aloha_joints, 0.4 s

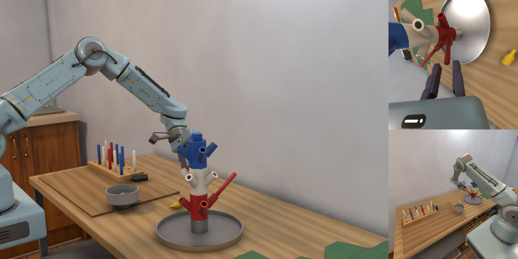R joints -14 55 -26 85 -45 70 -17, 604 -144 167, -25 -65 -71, -24 76 -61, 23. Torso joints 583. Base. Camera -105 -1153 521, 58 79 -20, 80 -60 -3
[-0.236, 0.954, -0.451, 1.484, -0.777, 1.229, -0.290, 0.33, 0.583, 0.000, 0.000, 0.000]

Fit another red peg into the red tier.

[-0.319, 0.900, -0.403, 1.431, -0.657, 1.368, -0.179, 0.33, 0.583, 0.000, 0.000, 0.000]
